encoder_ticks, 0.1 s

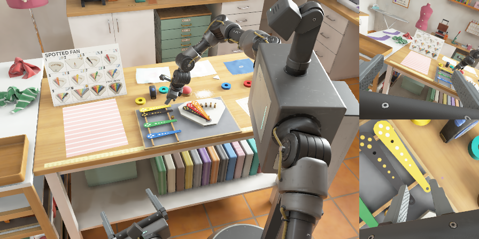R joints 69 70 -108 96 -36 -34 -68, 475 -572 84, 37 -27 -89, -13 -96 24, 34. L joints 15 59 18 108 -60 31 -110, 508 377 475, 52 -85 -9, -85 -52 9, 110. Torso joints 909. Camera 372 832 1152, 2 -76 -65, -100 -3 1
2831,2841,814,3135,1635,1665,1277,34,2215,2719,2255,3273,1368,2396,794,110,909

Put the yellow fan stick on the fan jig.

2889,2737,811,2920,1529,1903,1095,34,2216,2719,2254,3273,1368,2397,795,110,909
